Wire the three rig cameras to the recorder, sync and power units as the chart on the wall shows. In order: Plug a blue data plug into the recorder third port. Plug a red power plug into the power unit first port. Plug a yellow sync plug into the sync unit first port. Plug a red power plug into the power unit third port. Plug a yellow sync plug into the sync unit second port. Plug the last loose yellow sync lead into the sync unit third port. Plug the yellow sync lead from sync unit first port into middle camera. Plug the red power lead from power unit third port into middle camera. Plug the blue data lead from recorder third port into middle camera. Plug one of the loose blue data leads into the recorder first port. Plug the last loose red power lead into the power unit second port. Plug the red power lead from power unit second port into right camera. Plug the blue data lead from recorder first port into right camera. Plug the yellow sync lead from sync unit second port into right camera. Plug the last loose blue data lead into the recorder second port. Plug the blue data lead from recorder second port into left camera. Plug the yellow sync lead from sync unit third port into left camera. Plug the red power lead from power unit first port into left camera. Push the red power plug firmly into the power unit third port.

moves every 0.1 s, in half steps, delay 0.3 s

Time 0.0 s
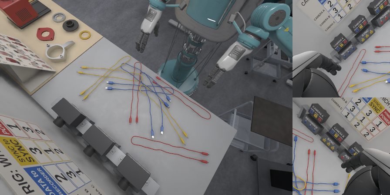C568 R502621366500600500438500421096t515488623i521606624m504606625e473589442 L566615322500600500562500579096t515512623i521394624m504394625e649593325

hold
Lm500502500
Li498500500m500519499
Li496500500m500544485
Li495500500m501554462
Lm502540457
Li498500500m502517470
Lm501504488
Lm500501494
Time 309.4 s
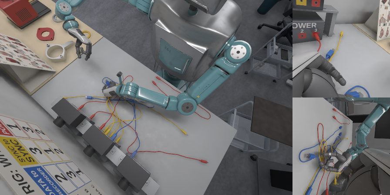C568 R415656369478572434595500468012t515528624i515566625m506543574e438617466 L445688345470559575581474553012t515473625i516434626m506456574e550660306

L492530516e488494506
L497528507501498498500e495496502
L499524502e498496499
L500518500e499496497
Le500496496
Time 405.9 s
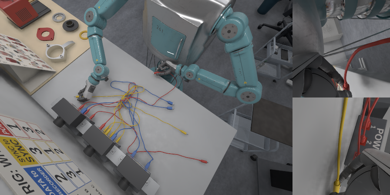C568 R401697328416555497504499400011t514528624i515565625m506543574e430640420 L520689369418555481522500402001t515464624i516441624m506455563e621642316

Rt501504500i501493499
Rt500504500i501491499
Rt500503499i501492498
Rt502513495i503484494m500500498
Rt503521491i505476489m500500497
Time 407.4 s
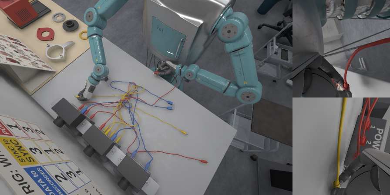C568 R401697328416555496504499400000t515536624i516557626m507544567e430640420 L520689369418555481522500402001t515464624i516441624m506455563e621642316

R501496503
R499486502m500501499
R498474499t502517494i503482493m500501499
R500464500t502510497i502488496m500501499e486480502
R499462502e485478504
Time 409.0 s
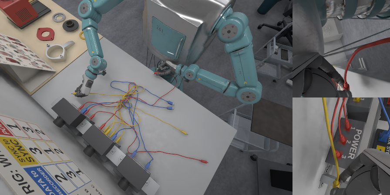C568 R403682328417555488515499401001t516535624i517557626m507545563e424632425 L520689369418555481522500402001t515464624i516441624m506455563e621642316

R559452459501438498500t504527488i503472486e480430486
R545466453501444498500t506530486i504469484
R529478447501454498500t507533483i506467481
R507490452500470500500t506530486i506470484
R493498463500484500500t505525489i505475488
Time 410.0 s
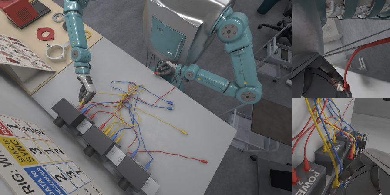C568 R421664308450556433580500440000t516536624i518557626m507545563e417606418 L520689369418555481522500402001t515464624i516441624m506455563e621642316

R501500498497504501500
R501498494493514506500
R496498494490516506500
R492498494494510504500
R493500492499502502500t502516494i503484494m500500501
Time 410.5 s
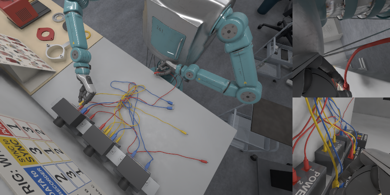C568 R421664308449555434579500439001t516535624i516557626m507545562e417608419 L520689369418555481522500402001t515464624i516441624m506455563e621642316

R494500490501498503500
R494498493501498503500t501518493i502482493
R494500495t500521492i502479491
Rt500523490i505476489
Rt500526489i503472486
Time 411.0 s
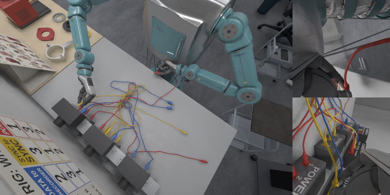C568 R420664306443551435575500434001t518535624i517557626m507545562e418614419 L520689369418555481522500402001t515464624i516441624m506455563e621642316

Rt504525489i498473486
Rt506519493i502479491
Rt507525489i505475488
R495500496503500504500t506529487i505472486
R493500492506498507500t506532485i505469483
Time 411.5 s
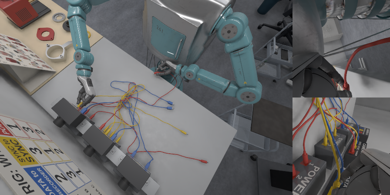C568 R420664306443551435575501434000t513536624i516557626m507545563e418613419 L520689369418555481522500402001t515464624i516441624m506455563e621642316

R490498493506498507500t506533483i507468482
hold
hold
hold
hold
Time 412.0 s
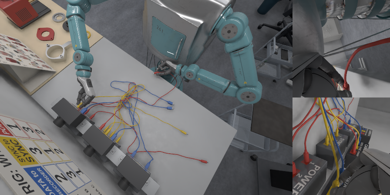C568 R419664305442551436576505435000t517536624i516556626m507545563e419610416 L520689369418555481522500402001t515464624i516441624m506455563e621642316

hold
R489500495503496504500
R486500493506490507500
R486498493t503532484
hold
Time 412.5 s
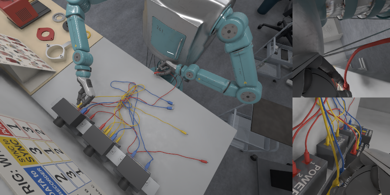C568 R419664305443551436577506436000t517536624i516557626m507545563e419610416 L520689369418555481522500402001t515464624i516441624m506455563e621642316

hold
hold
R496500498495506496500t501529486i506470484
R503500504491510491500t500514495i503486495
R503500504t501500500i500501500
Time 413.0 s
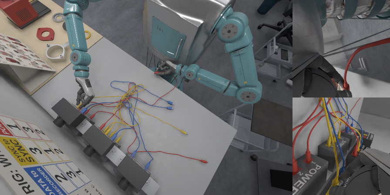C568 R419664304444551434579509440000t519537624i516557626m507545563e419606414 L520689369418555481522500402001t515464624i516441624m506455563e621642316

R505500504496502498500t500499500
R507504508494498508500t501499500i499501500
R509508513488496516500t500499499i499502499
R508510515485496522500t500497499i499504499
R507510514484496524500t498495500i499506500m500498503
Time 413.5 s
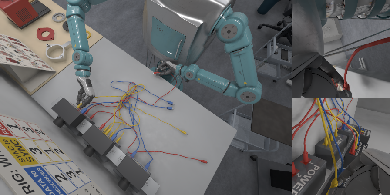C568 R419664305443550435577503436002t518534624i516558626m507545563e418611417 L520689369418555481522500402001t515464624i516441624m506455563e621642316

R509508513484496524500m500499504
R507508512485498522500t498498501i500502500m500499507
R503506508491498514500
Rt499501500
R500500500m499500502
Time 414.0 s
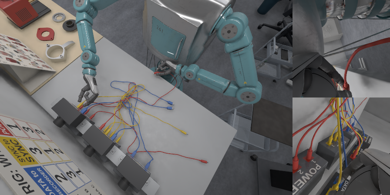C568 R421665308438531428578510438009t517529624i515564626m507544565e421626425 L520689369418555481522500402001t515464624i516441624m506455563e621642316

Rm499500502
Rt499503500i500498500m500500504
R502500501t499504500i500496500
R503502499t499504500i500495500
R503502499t500504500i500495500
Rt500504500i500495500
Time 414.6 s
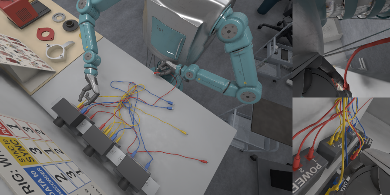C568 R422666309437524426578512438007t515531624i515564625m506543573e423630428 L520689369418555481522500402001t515464624i516441624m506455563e621642316

Rt500502500i500498500
Rt501506498i501493498m500500499
Rt502515495i503485494m500500497
Rt502523491i504477490
Rt502523490i504477489m500500497
Rm500500497
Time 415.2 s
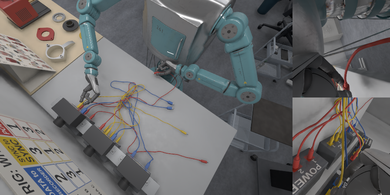C568 R422666309437525426578512438000t515537624i516557625m507543574e423631427 L520689369418555481522500402001t515464624i516441624m506455563e621642316

Rm500500497
Rt504517493i502483492m500500497
R504496497497500501500t504510497i500495498m500500497
R504496497i500494498m500500497
Rt505511496m500500497
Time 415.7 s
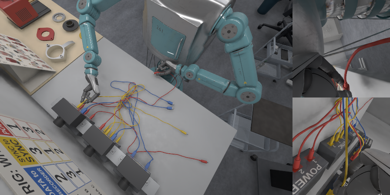C568 R422666309437525426578512438000t512543622i518546622m507543569e423631428 L520689369418555481522500402001t515464624i516441624m506455563e621642316

Rt506511496i501494497
Rt506506498i500499499m500500501
Rt506496501i499510502m500500502
Rt505489502i497516503m500500506
Rt503488502i497518504
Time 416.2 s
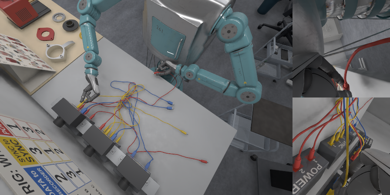C568 R422667309437524426577512438000t510541623i518547622m507543565e423632428 L520689369418555481522500402001t515464624i516441624m506455563e621642316

Rt501492501i498517503
Rt500497500i499507501m500500502
Ri500501500m500500502 Lt500490497
Ri500498500m499500502
Rm499500502
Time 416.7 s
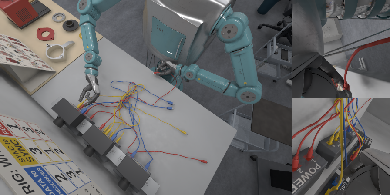C568 R422666309437524426578512438010t515530624i515566626m507543571e423631428 L520689369418555481522500402001t515464624i516441624m506455563e621642316

Rm500500502
Ri500499499
R498498499
hold
hold
hold
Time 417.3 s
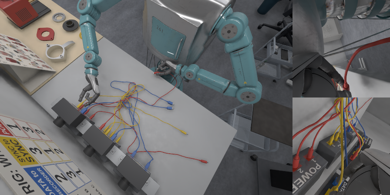C568 R422666309437524426578512438009t515530624i515565626m506543574e423631428 L520689369418555481522500402001t514464624i516441624m506455563e621642316

Rt500504500i500497500
hold
Rt500504500i500496500
Rt500504500i500496500
Rt500504500i500496500
Ri501496500
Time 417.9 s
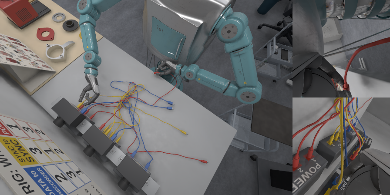C568 R422666309437524426578512438005t515533624i515562625m507543574e423631427 L520689369418555481522500402001t514464624i516441624m506455563e621642316

Rt500502499i500498499
Rt500506498i501494498m500500498
Rm500500497
Rt501506498m500500497
Rt501507498i501494498m500500497
Rt501508498i501493498m500500497
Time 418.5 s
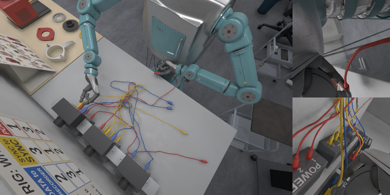C568 R422666309437524426578512438000t515538624i516556625m507543573e423631427 L520689369418555481522500402001t514464624i516441624m506455563e621642316

Rt501508497i501492497m500500497
Rt501510497i502491497m500500497
Rt501511496i502490496m500500497 Lt502490497i501509498
Rt501512496i502489496
Ri502488495m500501498
Rt501514495i502487495m500501498
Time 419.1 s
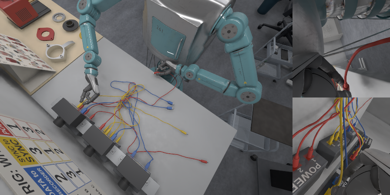C568 R422666309437524426578512438000t515539624i516556625m507544568e423631427 L520689369418555481522500402001t514464624i516441624m506455563e621642316

hold
Rt502515494i502485494m500500498
hold
R498500499
R495500497502500501500
R494500495
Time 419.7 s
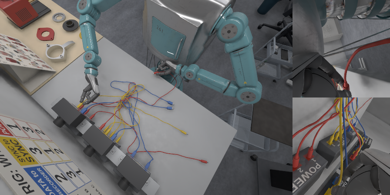C568 R422666309437524426578512438000t515539623i516555625m507545564e423631427 L520689369418555481522500402001t515463624i516440625m506455563e621642316

R493498492t501514495i502486495m500501499
R489500490502500501500t502515494i503485494
R487500490501500503500
hold
R487500490
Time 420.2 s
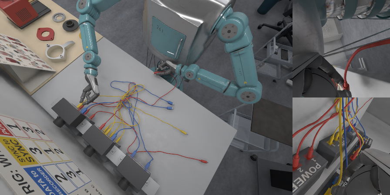C568 R422666308437524426578512438000t516539623i516555625m507545563e423630427 L520689369418555481522500402001t515463624i516440625m506455563e621642316

hold
hold
R485500489
R484500488501500503500
R481498484
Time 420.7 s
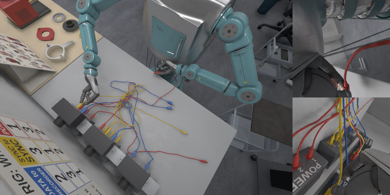C568 R422666308438524426578513439000t516539623i518555625m507545563e422630426 L520689369418555481522500402001t515463624i516440625m506455563e621642316

R479500483
Rt500510497i500490496m500499501
Rt499504499i499496499m500499502
Rm500499504
hold
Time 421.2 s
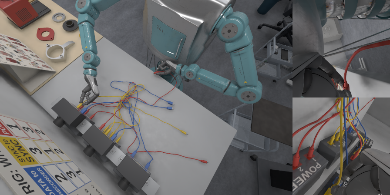C568 R421665308438524425578514440000t516539623i518555625m507545563e422629426 L521689369418554481522499402001t515463624i516440625m506455563e621642316

R486500491m500499504
R490500493498502499500
R495500497495504496500
R498500499494504493500
R501500503494502493500
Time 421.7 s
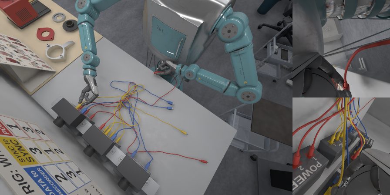C568 R421665307438524425578514439000t516538624i516555625m507544568e422629425 L520689369418555481522500402001t515463624i516440625m506455563e621642316

Rt501507498i501494498
R502500501
Rt501509498i501492497m500501499
Rt501510497i501491497m500501498
Rt501509497m500500497
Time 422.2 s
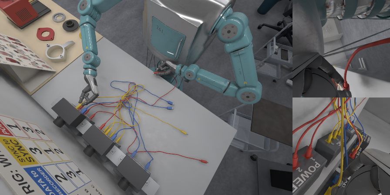C568 R421665308438524426578508437000t515538624i516556625m507543569e424632427 L520689369418555481522500402001t515463624i516440625m506455563e621642315

Rt501507498i501493498m500500497 Lt503492497i502510496
Rt501505498i501495498m500500499 Lt503488496i503514495
R500500500t500499499i500501499m500500502 Lt502487495
Rt500492500i499507500m499499507 Lt502486495i502514495
Rt500491501i499509501
Rt500492501i499508501m500501504
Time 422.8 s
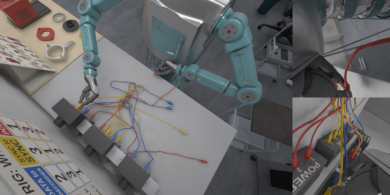C568 R421665308438524426578508437000t515538624i516556625m507544565e424632427 L520689369418555481522500402001t516464624i517441625m506455563e621642316

Rm500500502
Rm500500502
hold
L490494502
L474482503
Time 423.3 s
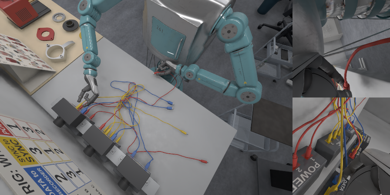C568 R421665308438524426578508437011t515528624i515565626m506544573e424632427 L520689369418555481522500402000t516463624i516441625m506455563e621642316

L454466505500496500500
L433452506500494500500
R506492507 L418446505500492500500
R513480519 L406446502500492500500
R518464537501500498500 L401450499501488498500
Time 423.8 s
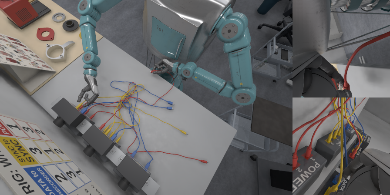C568 R421665308438524426578508437011t515528625i515565626m506544574e424632427 L513684370419555480524500403000t516463624i516441625m506455563e616644315

R516450554504496495500 L398456496501484498500
R509446570511492492500 L398460491500482500500
R496448582516490490500 L396466486500480500500t502485495i502516494
R485456584517488488500 L402470482500480500500t502481493i503519492
R479470576514488489500 L416476480500482500500t503478491i504522490
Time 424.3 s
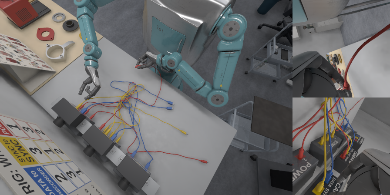C568 R425657317439527425579508439011t515528625i515565626m506544574e420626434 L488671369422555472534500406000t516463624i516441625m506455563e590655316

R476478568514490489500 L428480479500484500500t503475489i504525488
R478484560511492490500 L435484478500486500500t504472487i506528486
R477490553511494492500 L443486480500488500500t504475489i505525488
R477496549510494494500 L450488479500490500500t503477490i504523489
R474492545507494494500e510438520 L451490477500490500500t503482493i504519492m500500499
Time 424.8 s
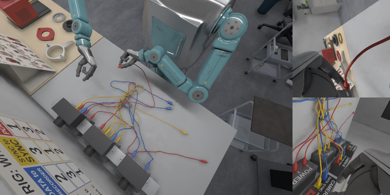C568 R422649336449541425585508447011t515528625i515565626m506544574e415601450 L466665364427556460548500412000t515463624i516442625m506455563e566657321

R478494541507494494500e509466522 L455490479500490500500t502487496i502514495
R482500538508496493500e508492526 L463492480500492500500
R484502534509496495500e507506532 L467494480500494500500
R484502530509496495500e506510525 L469494481500494500500t502486495m500500501
R484502530507496494500e507510528 L469494481500492500500
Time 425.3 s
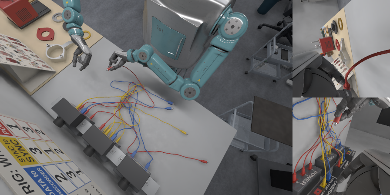C568 R416647348456549425588506453011t515528625i515565626m506544574e417585457 L453662358432556453556499417000t515463624i518442625m506455562e555655324

R483500532506496496500e508510526 L470494479500492500500
R476500551510494494500e512516539 L455496465500490500500
R466502572514490489500e516528550 L434496444500484500500
R458506589517488488500e522538552 L423498428500480500500t502485495e451460497
R455506590517488488500e520536543 L426502418500480500500t503482493i503518493e450440479
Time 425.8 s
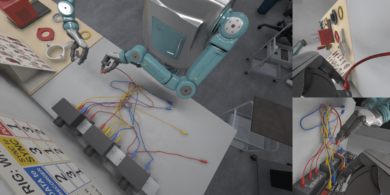C568 R412647357462556427590505457011t515528625i515565626m506544574e419588465 L444660353435557449562499421000t515463624i516441625m506455562e549652325

R460506580514490489500e515526529 L433508413502484501500t503478491i504521490e455426468
R467504569511492490500e511518519 L438514411502488501500t504475489i505524488e459422470
R479504545507494494500 L443518415500492500500t504472487i505527486e461424479
L450518423t504469484i505530484e462430491
R499500502502500501500 L463514438t505469484e468444498
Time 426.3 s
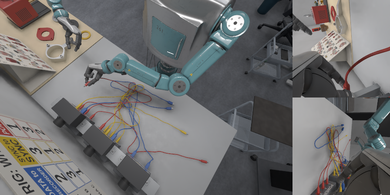C568 R402649381476570432594500467011t515528625i515565626m506544574e424596477 L424661331445557439574500433000t515463624i517442625m506455563e537639322

R501498498 L473510454e475462506
L484506473t505470485
Lt504477490i504523489m500500499
Lt503485494i502516493
Lt503487496i502514495
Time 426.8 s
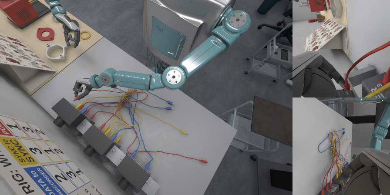C568 R400650385478572434595500468011t515528625i515565626m506544574e425597478 L414665315447557438576499435000t515462623i516442625m506455563e527624320

hold
L499498497500496500500t502486495i502513495
L496496494503492499500
L494498493
L494498493500496500500
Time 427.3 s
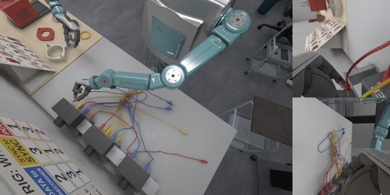C568 R400649385478572434595500468011t515528625i515565626m506544574e425597478 L413665314446557438576500435000t516464624i516442625m506455562e527623321

L494498493498500499500
L494500490497502496500
hold
L498500495t501485495i502514495m500500501
Lt501481493i503517493
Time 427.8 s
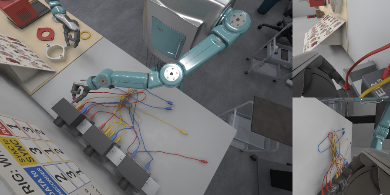C568 R400649385478572434595500468011t515528625i515565626m506544574e425597478 L412665312449558436578499438000t516464624i516442625m506455562e525622323

Lt502478491i504520491
Lt503474488i505524488
L498502495497502496500t503470486i504528486
L495502491494504493500t504469485i504530484
L494500488496504494500
